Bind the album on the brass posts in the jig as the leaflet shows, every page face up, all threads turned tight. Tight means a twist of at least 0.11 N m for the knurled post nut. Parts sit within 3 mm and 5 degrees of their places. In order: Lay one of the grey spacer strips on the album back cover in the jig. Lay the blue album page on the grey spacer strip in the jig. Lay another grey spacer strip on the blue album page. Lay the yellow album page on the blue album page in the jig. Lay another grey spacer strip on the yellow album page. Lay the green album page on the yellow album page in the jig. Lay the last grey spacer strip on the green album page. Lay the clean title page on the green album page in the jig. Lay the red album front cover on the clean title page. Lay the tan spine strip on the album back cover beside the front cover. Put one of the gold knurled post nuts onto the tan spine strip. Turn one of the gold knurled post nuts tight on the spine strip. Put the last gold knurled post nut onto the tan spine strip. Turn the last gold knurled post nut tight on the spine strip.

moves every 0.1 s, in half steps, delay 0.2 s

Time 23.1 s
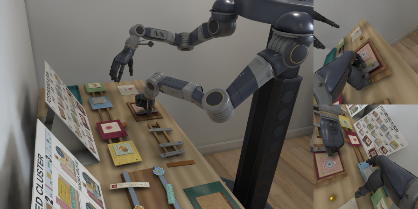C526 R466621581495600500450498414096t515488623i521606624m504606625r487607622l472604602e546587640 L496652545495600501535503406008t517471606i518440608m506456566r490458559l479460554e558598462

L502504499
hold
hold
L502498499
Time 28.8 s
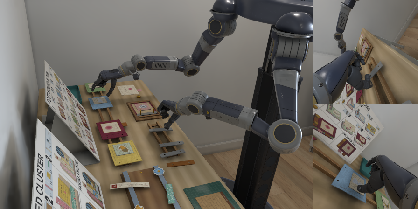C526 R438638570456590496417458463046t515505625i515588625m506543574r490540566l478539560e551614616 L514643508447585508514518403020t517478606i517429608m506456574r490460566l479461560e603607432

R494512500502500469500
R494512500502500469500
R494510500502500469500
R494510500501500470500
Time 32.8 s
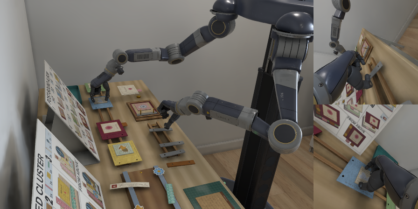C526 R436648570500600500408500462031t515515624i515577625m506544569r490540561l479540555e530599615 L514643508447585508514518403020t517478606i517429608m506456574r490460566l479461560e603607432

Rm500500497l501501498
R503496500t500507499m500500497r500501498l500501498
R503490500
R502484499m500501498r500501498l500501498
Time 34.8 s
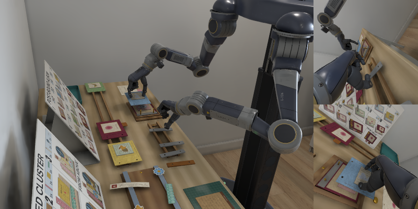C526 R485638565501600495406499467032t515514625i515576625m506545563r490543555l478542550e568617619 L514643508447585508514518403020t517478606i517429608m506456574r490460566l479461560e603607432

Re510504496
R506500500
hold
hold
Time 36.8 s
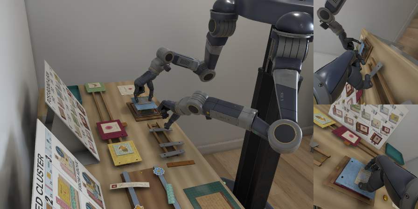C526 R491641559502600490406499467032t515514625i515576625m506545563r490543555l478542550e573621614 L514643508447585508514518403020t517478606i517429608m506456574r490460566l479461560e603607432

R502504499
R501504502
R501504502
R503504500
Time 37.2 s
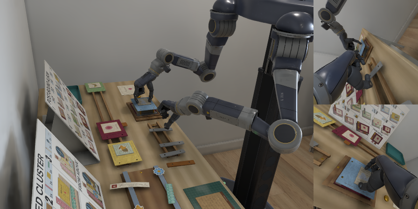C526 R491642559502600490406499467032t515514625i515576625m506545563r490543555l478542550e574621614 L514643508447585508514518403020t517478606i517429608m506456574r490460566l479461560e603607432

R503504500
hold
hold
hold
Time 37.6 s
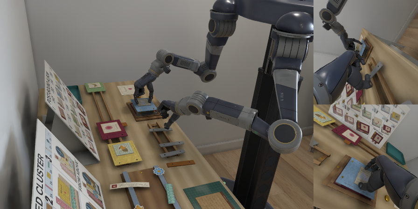C526 R491643559502600490406499467032t515514625i515576625m506545563r490543555l478542550e574621614 L514643508447585508514518403020t517478606i517429608m506456574r490460566l479461560e603607432

R503506500
R503514500
R503516500
R503512500
R501510502
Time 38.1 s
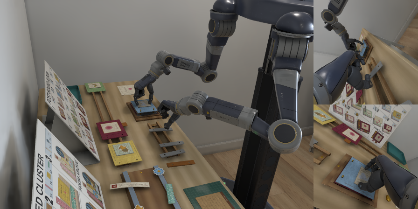C526 R491645559502600490406499467032t515514625i515576625m506545563r490543555l478542550e576621613 L514643508447585508514518403020t517478606i517429608m506456574r490460566l479461560e603607432

R501508502
hold
hold
hold
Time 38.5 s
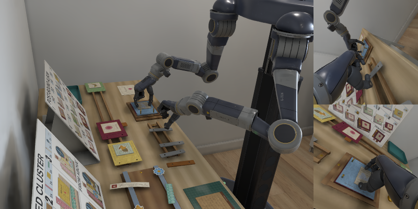C526 R491647559502600490406499467032t515514625i515576625m506545563r490543555l478542550e577622613 L514643508447585508514518403020t517478606i517429608m506456574r490460566l479461560e603607432

Rt500506499i500495499m500499501r500500501l500500501
Rt500501500i500501500m500499505r500500503
Rt500496500i500508500m500497508r500498508l501498505
Rt500494500i500510500m500500507r500498506l501497508
Rm500500506
Rm500501504r500500502
Rm500500503r500500502
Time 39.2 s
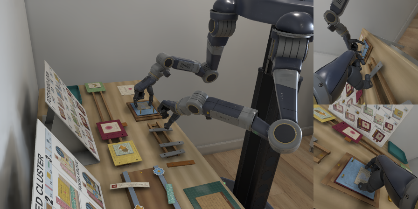C526 R491647559502600490406499467036t515511625i515582625m506543570r490541562l479540555e577622613 L514643508447585508514518403020t517478606i517429608m506456574r490460566l479461560e603607432

R502500499r500500502
Rr500500502
hold
Rr500499501
hold
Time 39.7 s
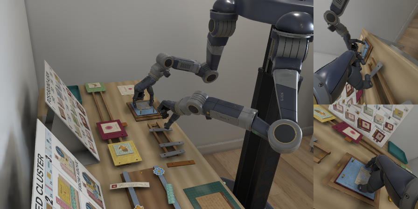C526 R491647558502600490406499467042t515508624i515586625m506544574r490541566l479539559e577622613 L514643508447585508514518403020t517478606i517429608m506456574r490460566l479461560e603607432

hold
R501478502 L500502500498500494500
R498460501500496500500t500497500i500502500 L498506501497500487500
R489458502501486502500 L496508501496500480500
R477464504503476500500t500498500i500502500 L493512501495500476500
R471472507503468500500 L491512502493500474500
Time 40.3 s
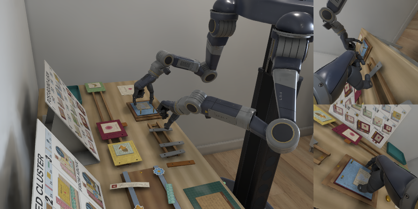C526 R491643559502600490406499466043t515507624i515586625m506544574r490540566l479539559e574621614 L514644508451587507515516402020t517478606i517429608m506456574r490460566l479461560e600606432

R466476506503464503500e439458545 L491512502492500473500
R466478506503464503500e442456540 L493512501492500473500
R466480506503464503500e446458529 L494512502493498474500
R466480506503464503500e449460521 L496514501494498478500
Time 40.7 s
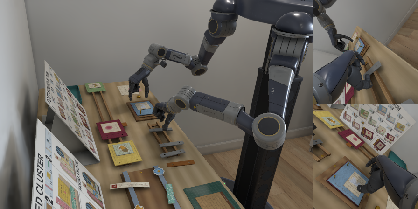C526 R483636560503600494418499442045t515505624i515588625m506544574r490540566l479539559e558611625 L512647508472596501517506402020t517478606i517429608m506456574r490460566l479461560e586601432

R466480506502464506500e451462516 L497518500495500486500
R467480505502462506500 L500522500
R467480505503462503500 L503522500
R467480505503464503500 L504514499
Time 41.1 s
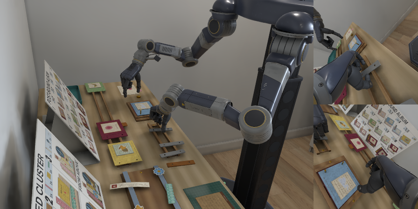C526 R475632561502600497437499422045t515505624i515588625m506544574r490540566l479539559e547603629 L512651509486599497518500402020t517478606i517429608m506456574r490460566l479461560e580599435

R468482506501464504500 L503504497500500500500
R466482506500464506500 Li499499501
R466480506502464506500
R466480506502462506500
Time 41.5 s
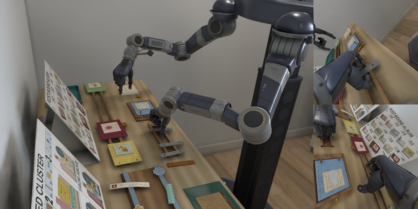C526 R468629563500600499458499409045t515505624i515588625m506544574r490540566l479539559e539597628 L512653509486599498518500402020t517478606i517429607m506456574r490460566l479461560e580600435

R466480506501464504500
R463480506501470504500
R461478507501476504500
R466478506500484503500
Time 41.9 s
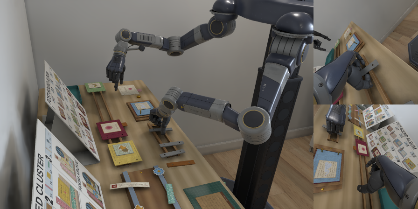C526 R460625564497600499485499401045t515505624i515588625m506544574r490540566l479539559e529590624 L512653509486599498518500402020t517478606i517429607m506456574r490460566l479461560e580600435

R470482505500490503500e467466481 Li499499502
R483490502
hold
hold
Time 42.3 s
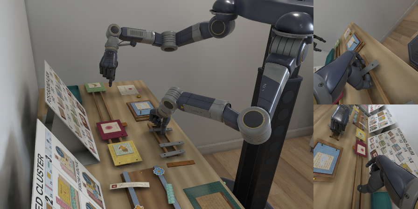C526 R452621565495600499499499400045t515505624i515588625m506544574r490540566l479539559e521582620 L512653509486599498518500402020t517478606i517429607m506456574r490460566l479461560e580600435

Lt500496500i500503501
Lt500495500i500505500
hold
Li500505500
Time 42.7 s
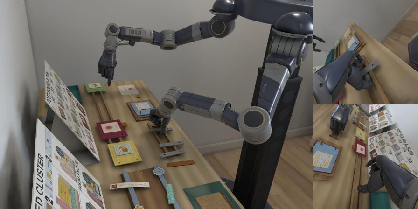C526 R451621566495600499499499400045t515505624i515588625m506544574r490540566l479539559e521581619 L512653509486599498518501402017t517475606i517431607m506456574r490460566l479461560e580600435

Lt500498500i500504501
Li500504501
Lt500498500i500504501
Lt500497500i500504501
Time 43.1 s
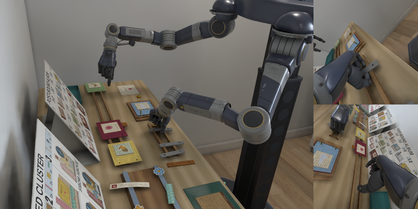C526 R451621566495600499499499400045t515505624i515588625m506544574r490540566l479539559e521581619 L512653509486599498518500402011t517472606i518436607m506456574r490460566l479461560e580600435

Lt500496500i500504500
Li500504501
Lt501500500i500501500
Lt501498499i501503499m500500499r500500498l500500499
Lt501496497i501505497m500500497r500500497l500500497
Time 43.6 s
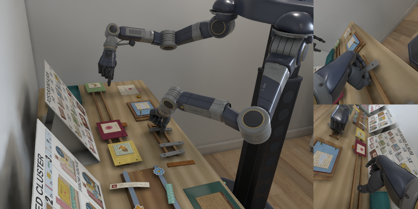C526 R451621566495600499499499400045t515505624i515588625m506544574r490540566l479539559e521581619 L512653509486599498518500402007t517470607i518438607m506456574r490460566l479461560e580600435

Li501505498
L503504497t500495498i501506498m500500497r500500497
Lm500500497r500500497l501499498
Lm500500497l501499498
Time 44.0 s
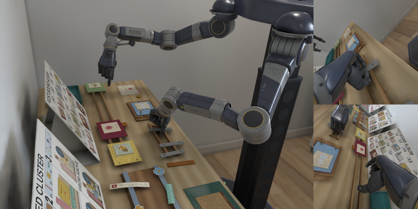C526 R451621566495600499499499400045t515505624i515588625m506544574r490540566l479539559e521581619 L512653509486599498518500402007t518469606i518438607m506456571r490460563l479460557e580600435

Lm500500497r500500497l501499498
Lm500500497l500500498
Lm500500497r500499497l500500498
hold
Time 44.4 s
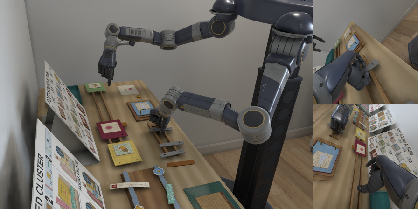C526 R451621566495600499499499400045t515505624i515588625m506544574r490540566l479539559e521581619 L512653509486599498518500402007t518469606i518438607m507456568r490460561l479460555e580600435

L503502497m500500497r500499498l500500498
L503498497
L503490497m500499498r499499498l500499498
L502484499
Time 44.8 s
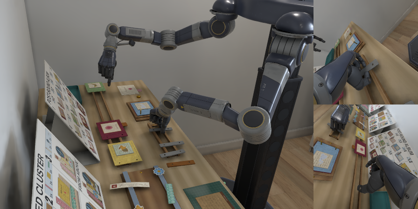C526 R451621566495600499499499400045t515505624i515588625m506544574r490540566l479539559e521582619 L512653509486599498518500402007t518469607i518438608m507456564r490459557l479460552e580600435

L502480499
L503474500
L501466502
L498460510500498500500
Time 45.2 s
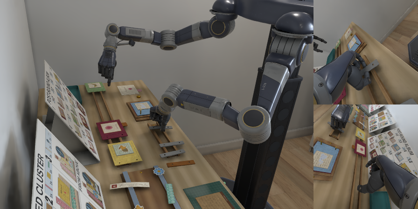C526 R451621565495600499499499400045t515505624i515588625m506544574r490540566l479539559e521582620 L512650509486599497518500402007t518469607i518439608m507455563r490458556l478458551e580599434

L492458521500496497500e470478502
L480474547502490496500e452480521
L467492571502486496500e440486544
L465498581502484496500e440490555
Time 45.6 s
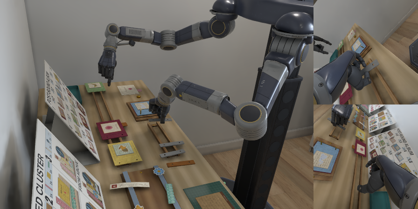C526 R451621565495600499499499400045t515505624i515588625m506544574r490540566l479539559e521582620 L510641512488599497521500402007t518469607i518439608m507455563r490458556l478458551e576596434

L467500574502484496500
L475506559500490497500
L481512546500496500500
L485512534501498502500
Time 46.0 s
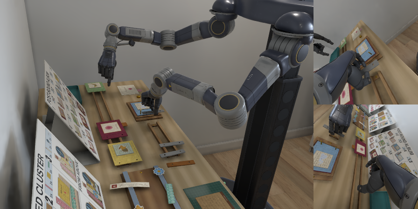C526 R451621566495600499499499400045t515505624i515588625m506544574r490540566l479539559e521581620 L502642529492600497532500405007t518469607i518439608m507455563r490458556l478458551e564593444

L488512526501498502500
L495508515
hold
hold
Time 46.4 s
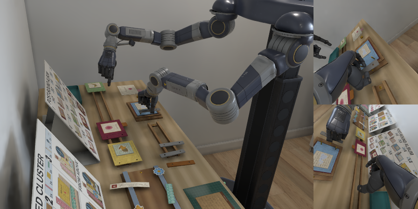C526 R451621566495600499499499400045t515505624i515588625m506544574r490540566l479539559e521581620 L499644536492600497533499406007t518469607i518439608m507455563r490458556l478458551e559593452

hold
hold
L499496514
L495494528501500502500
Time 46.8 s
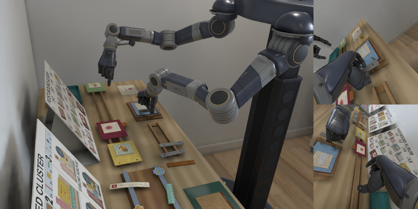C526 R451621566495600499499499400045t515505624i515588625m506544574r490540566l479539559e521581620 L499645536492600497533500406007t518469607i518439608m507455563r490458556l478458551e559593453

L492492533503502503500
L492494533503502503500e483490523
L496502522
L499510508
